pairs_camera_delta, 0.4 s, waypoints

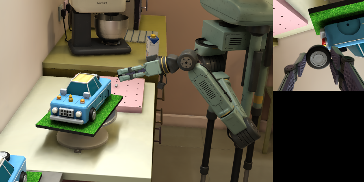R -41 -64 1734, -93 20 32, -29 15 -94, 45. Base. Camera 1662, 5 -92 -38

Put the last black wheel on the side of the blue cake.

position x=+11 y=+68 z=-57 rotation rx=+2.3 ry=-4.1 rz=+13.8 grip=-9 | base forward=+0 left=+0 turn_left=+0.0
